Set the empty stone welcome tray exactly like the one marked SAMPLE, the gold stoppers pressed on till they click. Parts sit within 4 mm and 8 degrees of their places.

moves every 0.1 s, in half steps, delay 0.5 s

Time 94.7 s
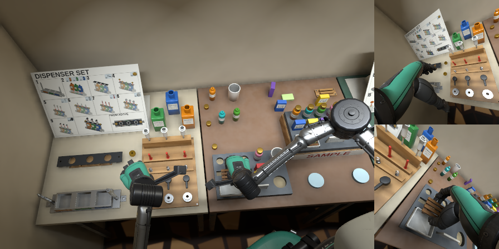C560 R530742333500600501494499600042t516518624i524575625m506575625r490543556l478542550e605669345 L461704316499600500554501416096t515512623i521394624m504394625r487393622l472396602e471678212

hold
hold
hold
hold
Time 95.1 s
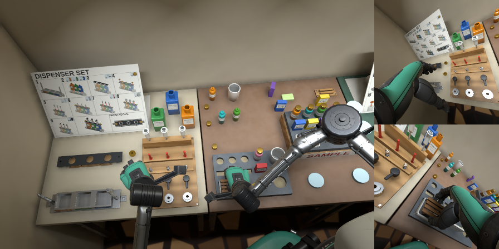C560 R529747327500600501494499600042t516518624i524575625m506575625r490543556l478542550e600672342 L461704316499600500554501416096t515512623i521394624m504394625r487393622l472396602e471678212

hold
hold
hold
R500504500500502497500
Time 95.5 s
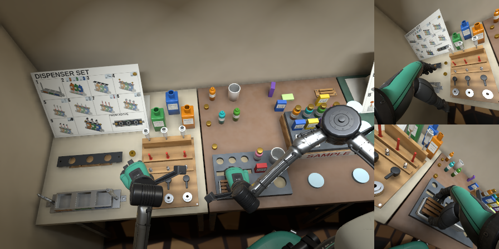C560 R529748327500600500494500600042t516518624i524575625m506575625r490543556l478542550e600673342 L461704316499600500554501416096t515512623i521394624m504394625r487393622l472396602e471678212

R499504501502504491500
R499504501502504489500
R499506501
R500508500
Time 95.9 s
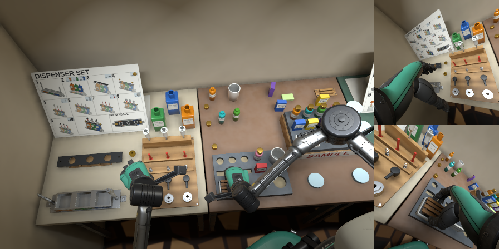C560 R529748327500600500494500600042t516518624i524575625m506575625r490543556l478542550e600673342 L461704316499600500554501416096t515512623i521394624m504394625r487393622l472396602e471678212

R500510500
R501512499
R500502500
hold
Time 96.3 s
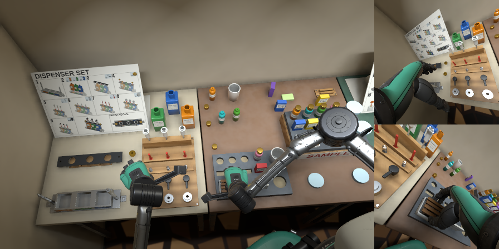C560 R529748327506600501496499600042t516518624i524575625m506575625r490543556l478542550e598673341 L460704316499600500554501416096t515512623i521394624m504394625r487393622l472396602e471678212

R500502500
hold
hold
hold
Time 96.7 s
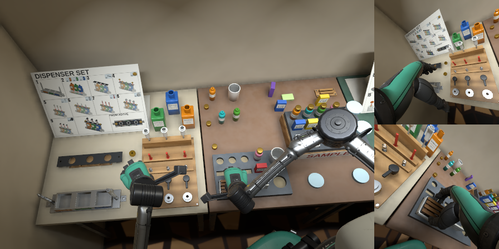C560 R529749327506600501496499600042t516518624i524575625m506575625r490543556l478542550e597674341 L461704316499600500554501416096t515512623i521394624m504394625r487393622l472396602e471678212

R500496500
R500490500
R501486501
R500488500t500513498m500494499
R500492500
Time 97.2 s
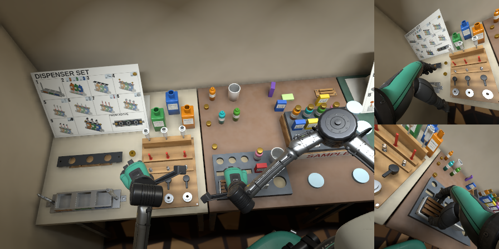C560 R529748327506600501496499600042t516518624i524575625m506575625r490543556l478542550e597674341 L461704316499600500554501416096t515512623i521394624m504394625r487393622l472396602e471678212

hold
R500500500500502500500
hold
hold
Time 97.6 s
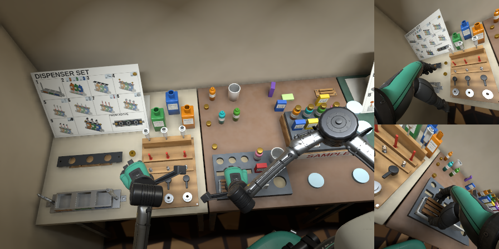C560 R529747327506600501496499600042t516518624i524575625m506575625r490543556l478542550e598673341 L460704316499600500554501416096t515512623i521394624m504394625r487393622l472396602e471678212

hold
hold
R500504500500498503500
R500510500499498504500
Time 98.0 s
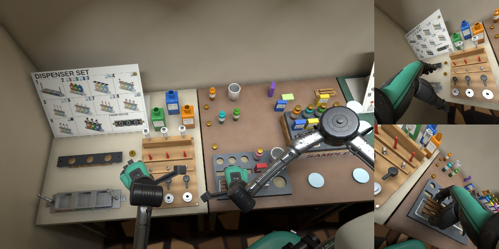C560 R529745327506600501496499600042t515518624i524575625m507575625r490543556l478542550e598672341 L461704316499600500554501416096t515512623i521394624m504394625r487393622l472396602e471678212

R503514500499498507500
R501514499499498507500
R500512500
R500510500499500501500
R500510500
R500510500
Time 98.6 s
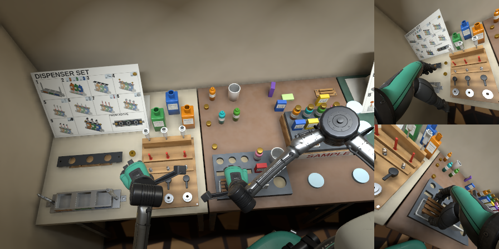C560 R529746327504600501496499600042t515518624i524575625m507575625r490543556l478542550e598673341 L460704316499600500554501416096t515512623i521394624m504394625r487393622l472396602e471678212

R500512500
R501512499
R500512497
R499512499
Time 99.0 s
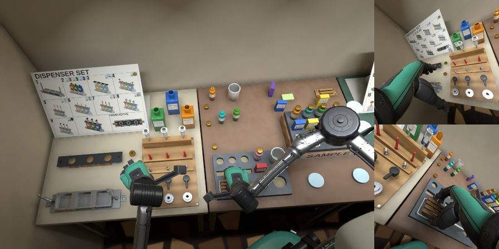C560 R529748327501600500495500600042t515518624i524575625m507575625r490543556l478542550e599674342 L461704316499600500554501416096t515512623i521394624m504394625r487393622l472396602e471678212

R500512500
R501514501
R501514501
R500502500
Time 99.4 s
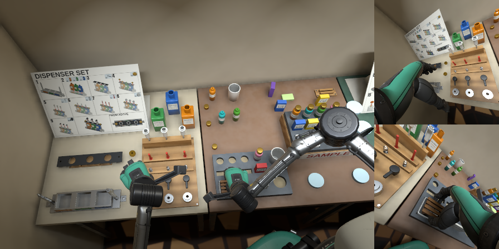C560 R529750327501600500495500600042t515518624i524575625m507575625r490543556l478542550e599675342 L461704316499600500554501416096t515512623i521394624m504394625r487393622l472396602e471678212

R501500499
hold
hold
hold
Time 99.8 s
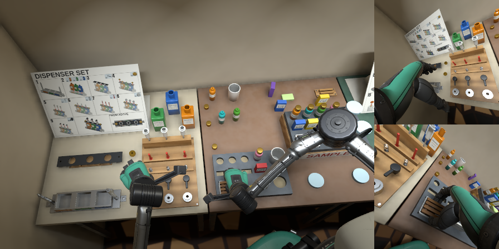C560 R529752327501600500495500600042t515518624i524575625m507575625r490543556l478542550e599676342 L460704316499600500554501416096t515512623i521394624m504394625r487393622l472396602e471678212

hold
R500492500t502513498m499494499
R501480501
R500474500
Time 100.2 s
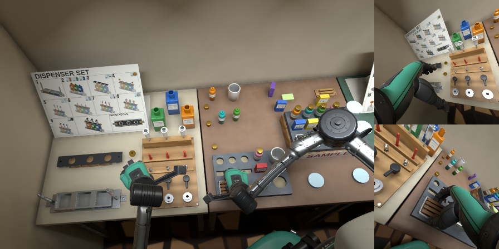C560 R529752327501600500495500600042t515518624i524575625m507575625r490543556l478542550e599676342 L460704316499600500554501416096t515512623i521394624m504394625r487393622l472396602e471678212

R500478500
R500488500
R500496500
hold
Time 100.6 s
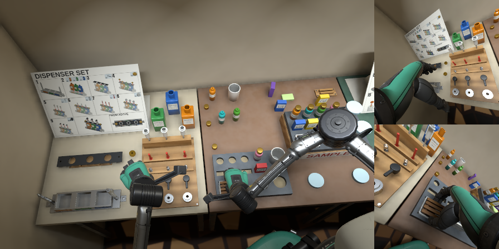C560 R529751327501600500495500600042t515518624i524575625m507575625r490543556l478542550e599676342 L461704316499600500554501416096t515512623i521394624m504394625r487393622l472396602e471678212

hold
hold
hold
hold
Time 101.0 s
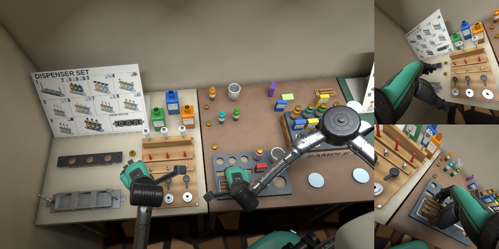C560 R529746327501600500495500600042t516517624i524575625m506575625r490543556l478542550e600674342 L461704316499600500554501416096t515512623i521394624m504394625r487393622l472396602e471678212

R503504500500498503500t500514498
R503508500499496510500
R504512498498496511500
R503512500
R501510499
R500510500
R500512500
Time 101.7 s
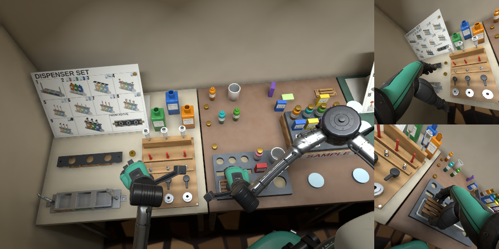C560 R529746327500600500494500600042t516517624i524575625m506575625r490543556l478542550e600674342 L460704316499600500554501416096t515512623i521394624m504394625r487393622l472396602e471678212

R500512500
R500512500
R500512500
R500512500
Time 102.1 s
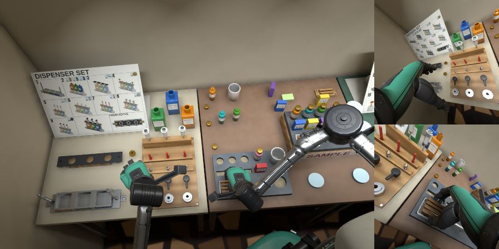C560 R529748327496600499493501600042t515518624i524575625m506575625r490543556l478542550e603675344 L461704316499600500554501416096t515512623i521394624m504394625r487393622l472396602e471678212

R500502500
hold
hold
hold
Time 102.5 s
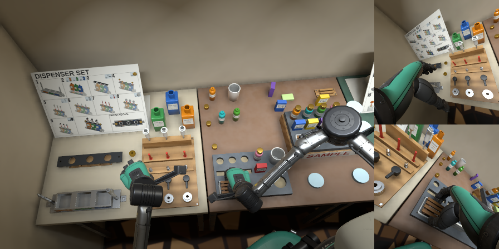C560 R529750327496600499493501600042t515518624i524575625m506575625r490543556l478542550e602676343 L461704316499600500554501416096t515512623i521394624m504394625r487393622l472396602e471678212

hold
hold
Rt501513498m500494499
Rt500506499i500497499m500497499
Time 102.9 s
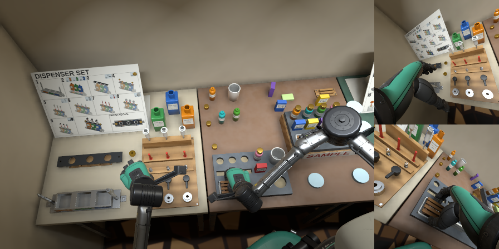C560 R529751327496600499493501600042t515518624i524575625m506575625r490543556l478542550e602676343 L461704316499600500554501416096t515512623i521394624m504394625r487393622l472396602e471678212

Rt500499500i500501500m500500499
Rm500501500
Rt500499500i500502500m500502500
Rt500498500i500502500m500502500
Rt500497500i500503500m500503500
Rt500496500i500503500m500503500
Rt500498500m500503500r500498504l500498504
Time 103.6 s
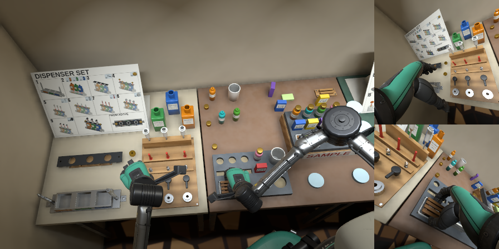C560 R529751327496600499493501600044t515517624i524576625m506575625r490543556l478542550e602676343 L461704316499600500554501416096t515512623i521394624m504394625r487393622l472396602e471678212

Rr500499504l500499503
Rr500498507l501498506
Rr500500504l501499503
Rr500500504l500500502
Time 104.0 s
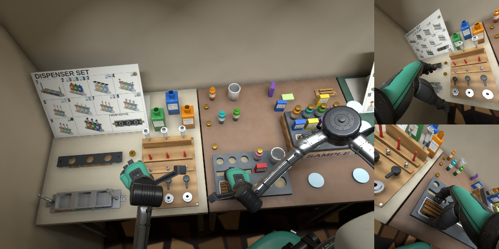C560 R529751327496600499493501600049t515514624i524578625m506578625r490543556l478542550e602676343 L461704316499600500554501416096t515512623i521394624m504394625r487393622l472396602e471678212

R500500500r500500502l500500502
R500496500r500500502
R500490500
R501486499r500499501l500500502
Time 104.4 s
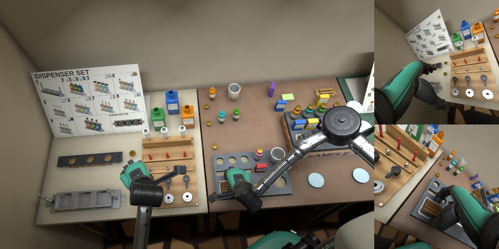C560 R529751327496600499493501600053t515512624i524580625m506581625r490541560l478540554e602676343 L461704316499600500554501416096t515512623i521394624m504394625r487393622l472396602e471678212

R500484500r500499501
R500488500
R500494500r500500501
hold
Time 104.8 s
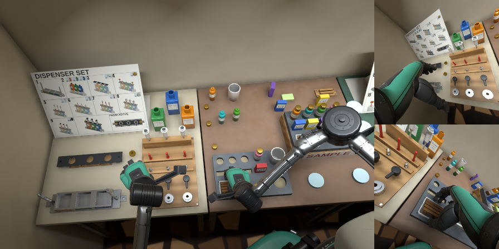C560 R529750327496600499493501600053t515512624i524580625m506581625r490541564l478540558e602676343 L461704316499600500554501416096t515512623i521394624m504394625r487393622l472396602e471678212

hold
R501500501t500501500i500499500m500499500
R501492501t500503500
R503480503t500507500i499497500m500497500r500500499l501500499
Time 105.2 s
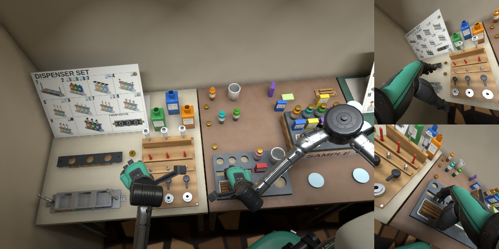C560 R529747327495600499493500600053t515512624i524580625m506581625r490540566l478540559e603675344 L461704316499600500554501416096t515512623i521394624m504394625r487393622l472396602e471678212

R509462514t500501500i500499500m500499500r499500500l501499500
R518450527t500506500i500497500m500497500r500500499l501500499
R535446550t500499500i501500500m500499500r500500501l500500501e555456523
R550450570501500499500t500499500i500501500
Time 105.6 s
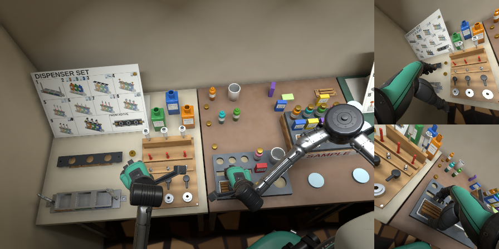C560 R529746327496600499493501600052t515513624i524580625m506581625r490540566l478540560e603675344 L460704316499600500554501416096t515512623i521394624m504394625r487393622l472396602e471678212

R558456585i500501500m500501500
R562466590
R563474591e597478515
R563482591e592482508
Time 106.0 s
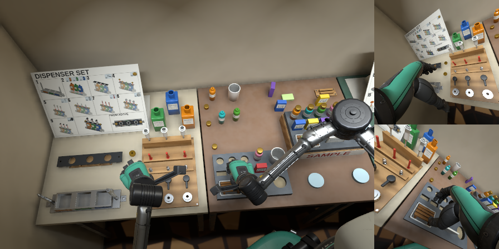C560 R532738330495600499493501600045t515518624i524577625m506578625r490540566l479539559e607671346 L460704316499600500554501416096t515512623i521394624m504394625r487393622l472396602e471678212

R564486590501500499500e589486502
R564490593e588496498
R566492594501500499500e582494493
R566496594
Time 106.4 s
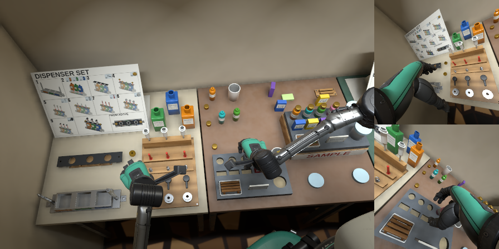C560 R544729347496600500493500600048t515516624i524578625m506578625r490540567l479539560e624665351 L461704316499600500554501416096t515512623i521394624m504394625r487393622l472396602e471678212

R566500594501500499500
R566504594
R566508594
R564510593501500499500e545504486
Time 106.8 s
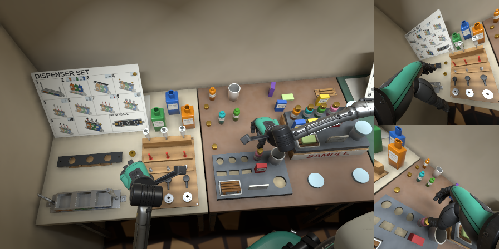C560 R557726366496600500493500600048t515516624i524578625m506578625r490540567l479539560e642663351 L460704316499600500554501416096t515512623i521394624m504394625r487393622l472396602e471678212

R564512593e535504488
R564516593501502499500e528504490
R563522591e524510492
R563528591501500499500e517508493
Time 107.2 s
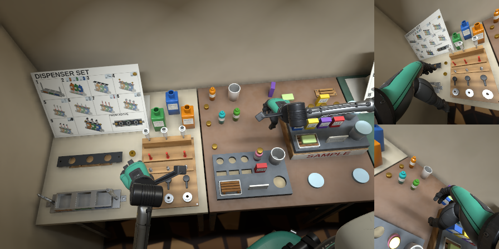C560 R571726385497600500493500600048t515516624i524578625m506578625r490540567l479539560e656664349 L461704316499600500554501416096t515512623i521394624m504394625r487393622l472396602e471678212

R563538589
R561544585
R555556579
R548568570
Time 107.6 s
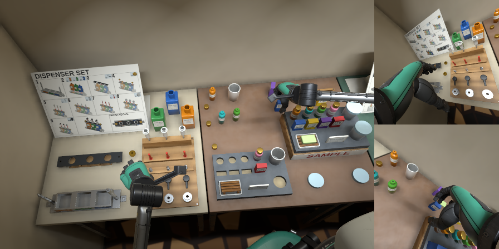C560 R584728403499600500493500600048t515516624i524578625m506579625r490540567l479539560e664666347 L461704316499600500554501416096t515512623i521394624m504394625r487393622l472396602e471678212

R534574552
R520570531
R508554512r500500499e482510508
R503538503e492504503
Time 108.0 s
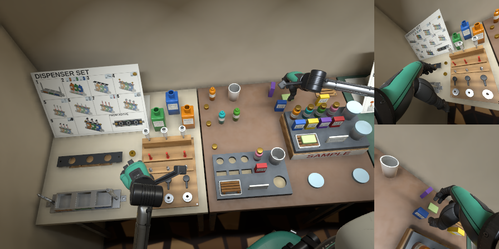C560 R597735421499600500493500600048t515516624i524578625m506579625r490540567l479539560e666669346 L461704316499600500554501416096t515512623i521394624m504394625r487393622l472396602e471678212

R500522500
R499514499
hold
R499504499
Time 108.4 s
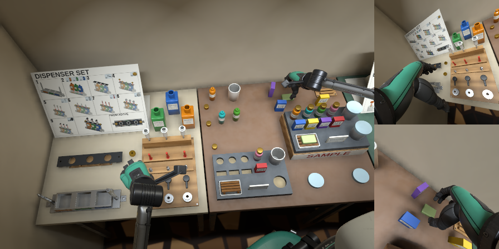C560 R603749431499600500493500600048t515516624i524578625m506579625r490540567l479539560e662674348 L461704316499600500554501416096t515512623i521394624m504394625r487393622l472396602e471678212

hold
R500504500
hold
hold
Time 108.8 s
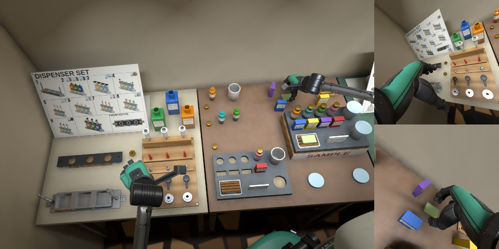C560 R603753431499600501493499600048t515516624i524578625m506579625r490540566l479539560e661675348 L461704316499600500554501416096t515512623i521394624m504394625r487393622l472396602e471678212

hold
R501514499501502499500t500501500
R503526500t500505500i500497500m500497500l500500499
R503530500t500502500i500498500m500498500
R501524501t500503500
R500518500t501507499i499496500m500496499r500500499l501500499
R500512500t500502500i500499500m500499500r500500501l501500500
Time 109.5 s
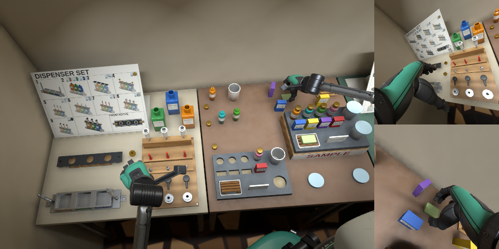C560 R603753431499600501493499600048t515516624i524578625m506579625r490540566l479539560e661675348 L461704316499600500554501416096t515512623i521394624m504394625r487393622l472396602e471678212

R500508500t500506499i500496499m500496499r500500499l500500499
Rt499496500i500501500m500501500r500500501l500500501
hold
hold
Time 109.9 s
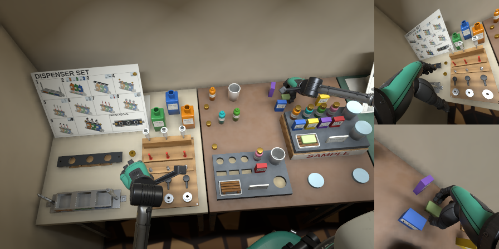C560 R604758431500600501493499600043t515518624i524576625m506576625r490540566l478539559e659677349 L461704316499600500554501416096t515512623i521394624m504394625r487393622l472396602e471678212

hold
Rt500504500i500495500m500496500
hold
hold
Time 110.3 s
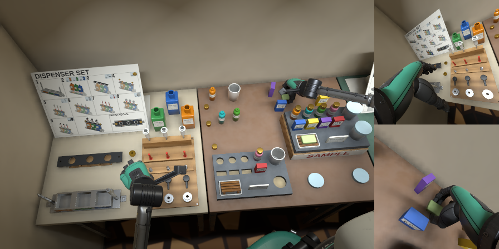C560 R604759431500600501493499600035t515523624i524573625m506573625r490540565l479539559e659678349 L461704316499600500554501416096t515512623i521394624m504394625r487393622l472396602e471678212

Rt500503500i500496500m500496500
Rt500503500
hold
Rt501503500m501500500r500500499l500500499
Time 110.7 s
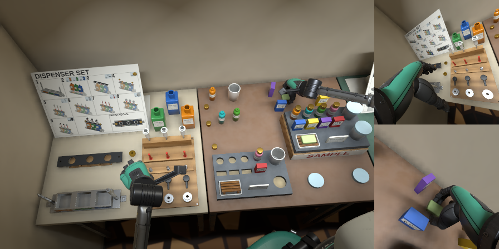C560 R604759431500600501493499600037t515521624i523573625m506573625r490540566l479539560e659678349 L461704316499600500554501416096t515512623i521394624m504394625r487393622l472396602e471678212

Rt501508498i500497499m500498499r500500497l500500497
Rt501512497i499495498m500496498
Rr500500497l501500497
Rt501511498i499493499m500494499r500500497l501501498
Rr500500497l501501498
Rr500500497l500500498
Rr500500497l500500498
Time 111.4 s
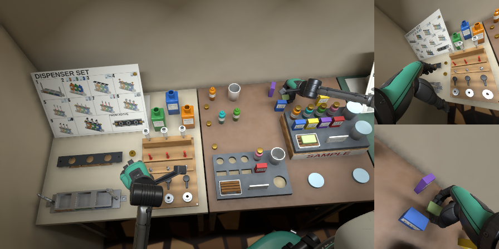C560 R604759431500600501493499600030t515524624i524569625m507570625r490540565l479539559e659678349 L461704316499600500554501416096t515512623i521394624m504394625r487393622l472396602e471678212

R500496500
R500486500t501512497r500501497l500501498
R500468500
R499446499
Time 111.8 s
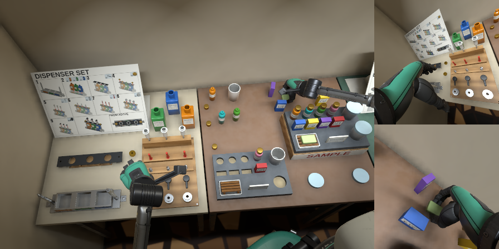C560 R604759431500600501493499600029t515525624i523568625m506569625r490540561l479540555e659678349 L461704316499600500554501416096t515512623i521394624m504394625r487393622l472396602e471678212

R496426496r499501499l500501499
R489416488e518460495
R479418470499500499500e521464492
R465424450r500502499l500500499e518466492
